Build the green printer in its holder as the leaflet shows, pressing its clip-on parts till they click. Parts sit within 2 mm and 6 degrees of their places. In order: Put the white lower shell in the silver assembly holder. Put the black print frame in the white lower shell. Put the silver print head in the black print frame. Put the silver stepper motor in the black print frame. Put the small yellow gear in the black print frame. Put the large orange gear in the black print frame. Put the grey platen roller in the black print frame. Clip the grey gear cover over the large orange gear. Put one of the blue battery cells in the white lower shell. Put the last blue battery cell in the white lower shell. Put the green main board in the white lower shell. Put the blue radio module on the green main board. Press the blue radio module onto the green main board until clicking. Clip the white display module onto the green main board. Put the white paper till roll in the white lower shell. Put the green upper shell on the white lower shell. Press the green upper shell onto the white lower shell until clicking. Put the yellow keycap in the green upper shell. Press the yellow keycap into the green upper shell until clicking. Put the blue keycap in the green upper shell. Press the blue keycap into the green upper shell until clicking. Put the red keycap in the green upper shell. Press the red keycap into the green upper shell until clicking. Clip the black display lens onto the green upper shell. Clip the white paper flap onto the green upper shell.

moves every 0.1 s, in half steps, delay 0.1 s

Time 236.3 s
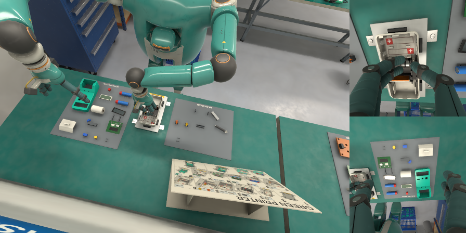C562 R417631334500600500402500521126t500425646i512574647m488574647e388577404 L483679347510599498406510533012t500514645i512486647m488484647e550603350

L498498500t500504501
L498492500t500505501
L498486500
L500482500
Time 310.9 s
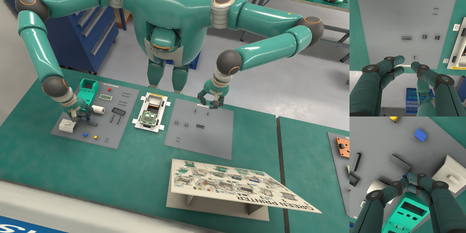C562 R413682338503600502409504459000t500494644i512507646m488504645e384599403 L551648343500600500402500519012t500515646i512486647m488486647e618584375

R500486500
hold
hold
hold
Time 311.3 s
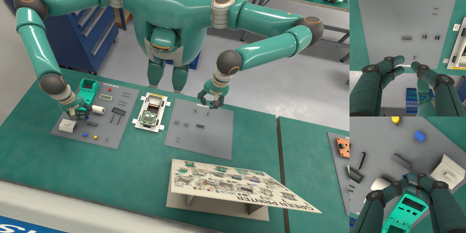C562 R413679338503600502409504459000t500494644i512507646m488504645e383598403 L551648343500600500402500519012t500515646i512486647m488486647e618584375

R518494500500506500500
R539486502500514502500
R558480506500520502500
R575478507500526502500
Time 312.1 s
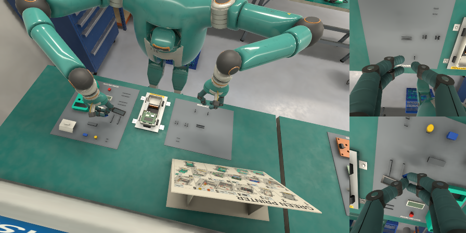C562 R440672340502600501400502490000t500494644i512507646m488504645e390594396 L551648343500600500402500519012t500515646i512486647m488486647e618584375

R610494510500540500500e558494455
R610500510500540500500
R606502509500538500500
R597500507498536500500
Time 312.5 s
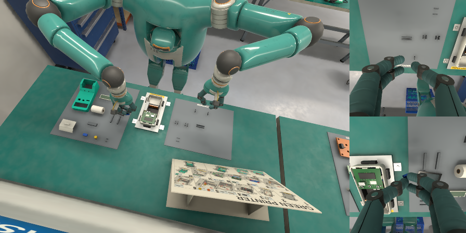C562 R465672343501600501402501520000t500494644i512507646m488504645e403592386 L551648343500600500402500519012t500515646i512486647m488486647e618584375

R583502508498530500500
R569504506500524500500
R550508504500518500500
R533510501500512500500
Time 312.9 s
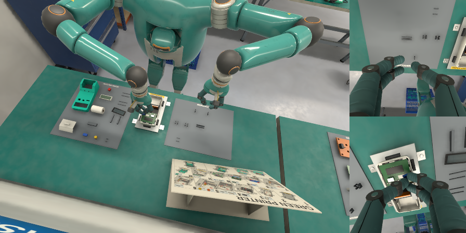C562 R482672344500600500408500540000t500494644i512507646m488504645e417593379 L551648343500600500402500519012t500515646i512486647m488486647e618584375

R515506501
R504502501500502498500
hold
R498500500500500500500
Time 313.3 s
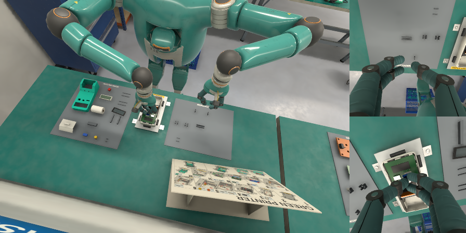C562 R486673344501600499410501544000t500494644i512507646m488504645e420594378 L551648343500600500402500519012t500515646i512486647m488486647e618584375

hold
R498502500
R498502500500500502500
R500504500
R502504500
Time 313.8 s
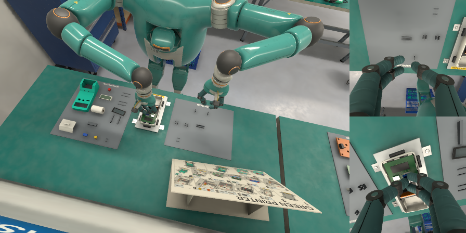C562 R485674345500600500410500544000t500494644i512507646m488504645e420594378 L551648343500600500402500519012t500515646i512486647m488486647e618584375

R500508500
R500510500
R500508500
hold
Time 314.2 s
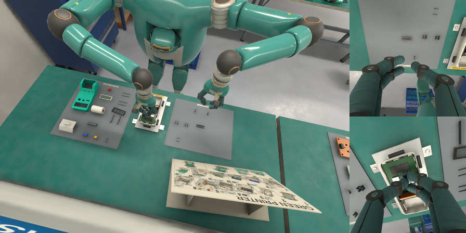C562 R485675344500600500410500544000t500494644i512507646m488504645e421595377 L551648343500600500402500519012t500515646i512486647m488486647e618584375

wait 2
Rt500502499i500498499m500499500
Rt500498500i500501500m500504501
Rt500493501i500506500m500508501
Rt500491501i500507500m500509501
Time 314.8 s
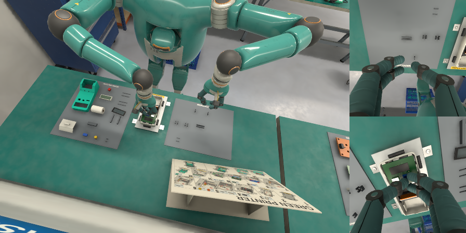C562 R485676344500600500410500544000t500493644i512507646m488506646e421595377 L551648343500600500402500519012t500515646i512486647m488486647e618584375

Ri500506501
hold
R500498500
R500494500
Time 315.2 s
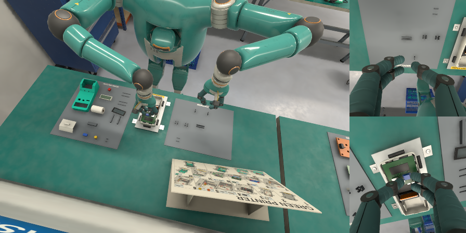C562 R485676344500600500410500544012t500485645i512513647m488513646e421595377 L551648343500600500402500519012t500515646i512486647m488486647e618584375

R500490500
R500486500
R500484500
R500486500
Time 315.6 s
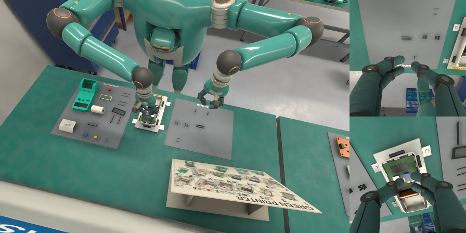C562 R485673344500600500410500544012t500485645i512513647m488514646e420594377 L551648343500600500402500519012t500515646i512486647m488486647e618584375

R500490500
hold
hold
hold
R492506502
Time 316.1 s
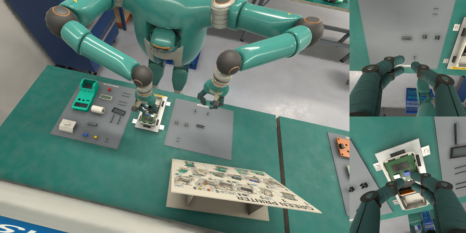C562 R485671344500600500410500544012t500485645i512513647m488514646e420593378 L551648343500600500402500519012t500515646i512486647m488486647e618584375

R484512501
R480514502
R482514504500500502500
R490512502
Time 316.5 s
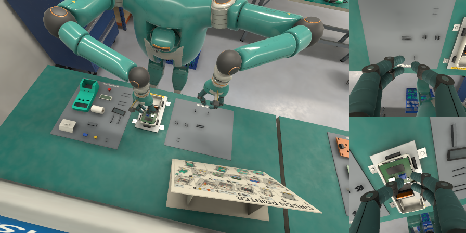C562 R482674345500600500410500544012t500485645i512513647m488514646e418594378 L551648343500600500402500519012t500515646i512486647m488486647e618584375

R498510498e502498500
R500512498
R500514500
R498518502t500500501
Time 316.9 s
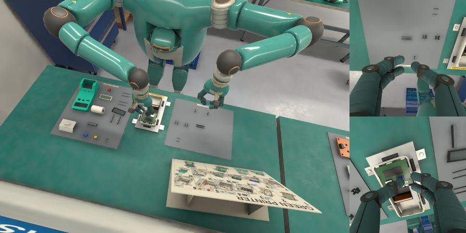C562 R481676345499600499410500544011t500486645i512513647m488514646e418594378 L551648343500600500402500519012t500515646i512486647m488486647e618584375

R498524502
R496528503t500498502
R495532503t500496503
R493532504t500494504
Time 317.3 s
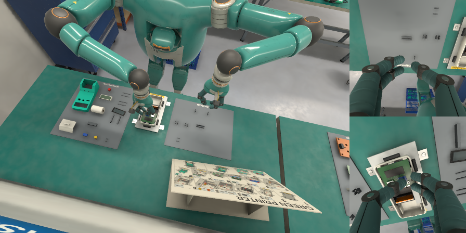C562 R482676344500600498410501544007t500489643i512513647m488514646e418595378 L551648343500600500402500519012t500515646i512486647m488486647e618584375

R491534504t500492505
R491536506t500491505
R489536506t500489506
R489536506t500487506
R489534506t500486507
R489524506t500485507
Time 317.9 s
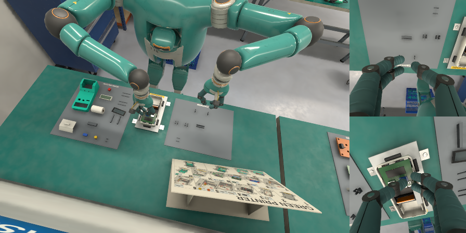C562 R483677344501600498410502544006t500491642i512513647m488514646e418595378 L551649343500600500402500519012t500515646i512486647m488486647e618584375

R491514506t500484507
R493506504t500484507
R496498503t500485506
R500490500
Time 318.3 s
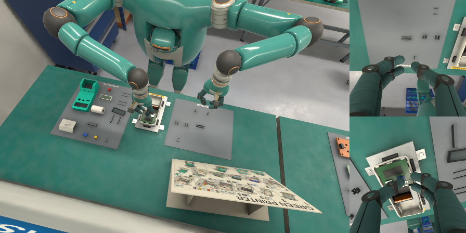C562 R481675345500600499410500544012t500484647i512513647m488514646e417595379 L551648343500600500402500519012t500515646i512486647m488486647e618584375

R502486500t500490502
R502480500t500503498
R500478500t500510496
R500486500t500510496
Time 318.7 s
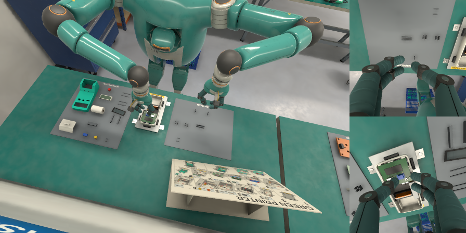C562 R481672345499600500410499544020t500476649i512513647m488514646e417593379 L551648343500600500402500519012t500515646i512486647m488486647e618584375

hold
Rt500503499
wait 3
R498502500
hold
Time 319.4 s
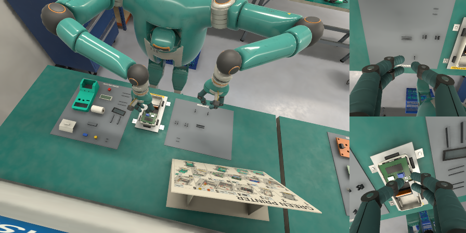C562 R481670345499600500410499544012t500485646i512513647m488514646e417592379 L551648343500600500402500519012t500515646i512486647m488486647e618584375

hold
hold
R484502509500484500500t500497500i500504500m500504500
R463504518500464500500
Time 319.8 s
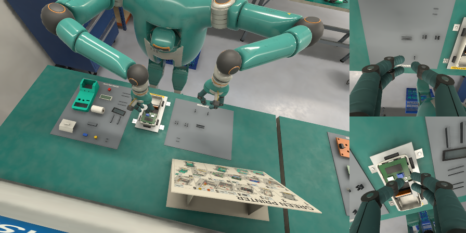C562 R481671345499600500409499542012t500485646i512514647m488514646e417592379 L551648343500600500402500519012t500515646i512486647m488486647e618584375

R446504525500448500500t500497500
R437504531502438500500
R431506532502432500500e438494537
R431506532502430500500
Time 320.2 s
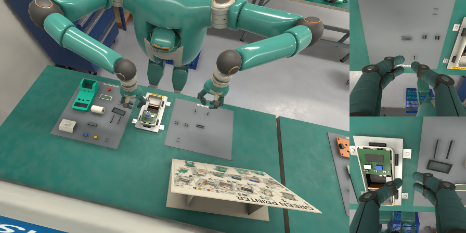C562 R468671351499600500400499502019t500481646i512517647m488518646e406592384 L551648343500600500402500519012t500515646i512486647m488486647e618584375

R431508532502430500500
R431512532502432500500
R431512532500432500500
R431514534500430500500
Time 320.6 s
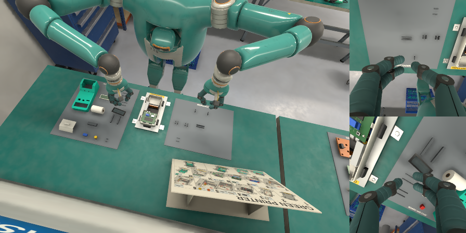C562 R453673358500600500413500451019t500481646i512517647m488518646e393591394 L551648343500600500402500519012t500515646i512486647m488486647e618584375

R433518532502430500500e453498550
R433520532502430500500e457498552
R437518529500434500500e460498553
R442516526500440500500
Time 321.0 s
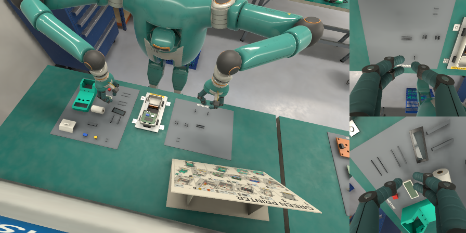C562 R437677365500600501450500414019t500481646i512517647m488518646e382592406 L551648343500600500402500519012t500515646i512486647m488486647e618584375

R456516523502452500500
R468512515502466500500
R483506508500482500500
hold
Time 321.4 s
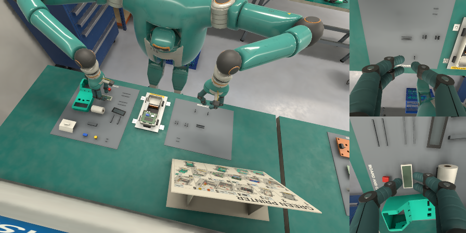C562 R428680370500600501479501402019t500481646i512517647m488518646e376592414 L551648343500600500402500519012t500515646i512486647m488486647e618584375

hold
hold
hold
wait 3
R502512498
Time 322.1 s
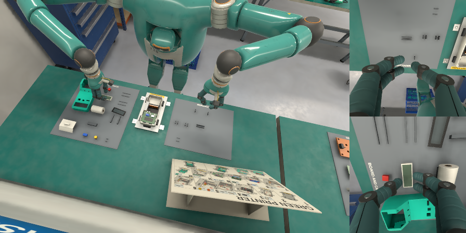C562 R428680370500600501480501402019t500481646i512517647m488518646e376592415 L551648343500600500402500519012t500515646i512486647m488486647e618584375

R500524498
R500526500
R500520500t500505500i500495500m500496500
R500512500t500506500m500495500
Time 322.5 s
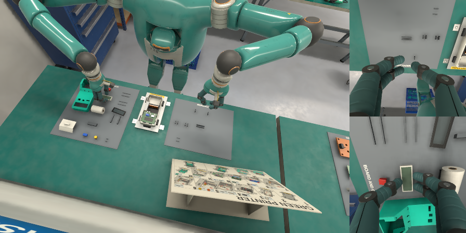C562 R429685369500600501480501402019t500481646i512517647m488518646e376594414 L551648343500600500402500519012t500515646i512486647m488486647e618584375

Rt500506500i500494500
Rt500506500i500499500m500498500
Rt500507499i500500499m500501500
Rt500508499
Rt500508499
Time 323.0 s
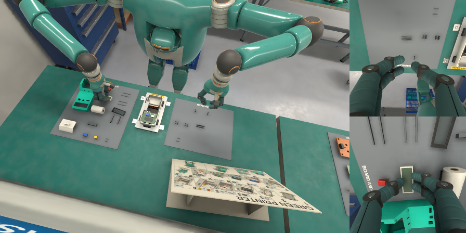C562 R429685370500600501480501402012t500486647i512515647m488515647e377595413 L551648343500600500402500519012t500515646i512486647m488486647e618584375

Rt500502499i500498499m500498499
R498504498t500504498i500496499m500495499
Rt500507496i500493498m500493498
Rt500508496
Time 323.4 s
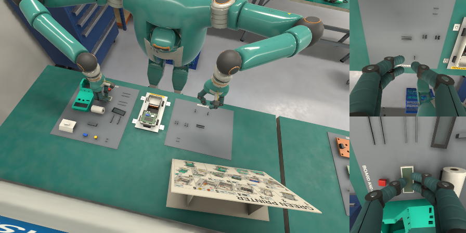C562 R429685369500600501480501402007t500490646i512514646m488514646e377595414 L551648343500600500402500519012t500515646i512486647m488486647e618584375

R500502500
R500498500
R500494500
R500488500
